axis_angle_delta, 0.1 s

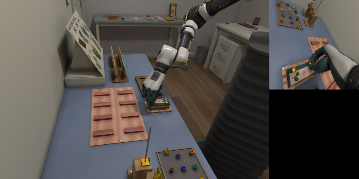R 316 -432 823, 1 -1 -100, 100 1 1, 14, tips 14 28 126, 24 57 126, 6 57 125, -10 41 66, -21 39 60. Base. Camera 892 -176 1310, -70 -44 -57, -56 82 5

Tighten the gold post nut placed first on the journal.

position: 0.0 0.1 0.1; rotation: -0.65 -0.76 -0.05 0.1; gripper: 0.6; thumb: 0.1 0.9 -0.2; index: 0.0 0.0 0.0; middle: 0.0 0.0 0.0; ring: 0.0 0.0 0.0; little: 0.0 0.0 0.0
base: 0.0 0.0 0.0
